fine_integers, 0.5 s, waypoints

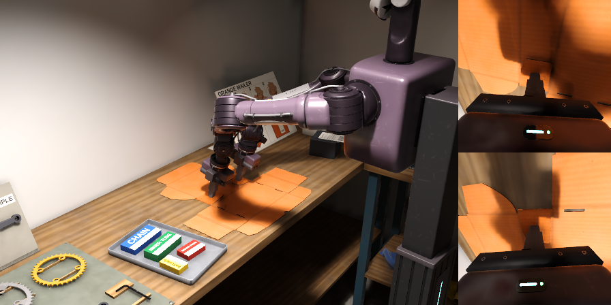R 628 9 874, 25 3 -97, -96 -12 -25, 0. L 607 170 873, 25 3 -97, -96 -12 -25, 0. Base. Camera -602 1311 1770, 64 -65 -41, -71 -70 1
62823,942,87389,-21998,19511,-2561,0,60745,16996,87310,-21993,19474,-2511,0,0,0,0

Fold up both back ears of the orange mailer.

63011,-270,90945,-21940,19535,-2539,39,60686,18306,90826,-21994,19485,-2538,0,11,-8,-10
